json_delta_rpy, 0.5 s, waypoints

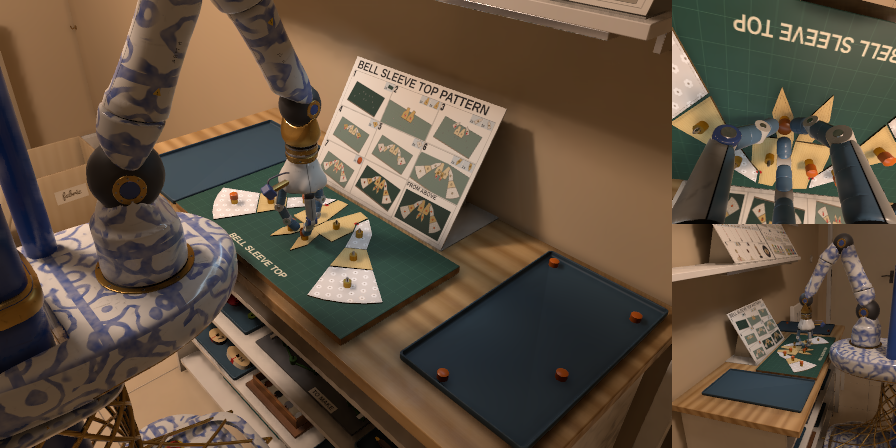R 374 -25 55, 0 -1 -100, 34 94 0, 17, tips 0 -16 146, 14 9 146, -15 9 146. Base. Camera -207 -798 693, 54 63 -55, 76 -65 0

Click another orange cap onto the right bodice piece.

{"arm": {"position": {"x": -4.2, "y": -30.8, "z": 27.0}, "rotation": {"roll": 0.0, "pitch": -0.1, "yaw": -0.6}, "grip": 0.17, "thumb": {"thumb_x": 0.0, "thumb_y": -4.6, "thumb_z": 0.8}, "index": {"index_x": 2.5, "index_y": 1.4, "index_z": 0.0}, "middle": {"middle_x": -3.3, "middle_y": 1.2, "middle_z": -0.2}}, "base": {"forward": 0.0, "left": -0.2, "turn_left": 0.0}}
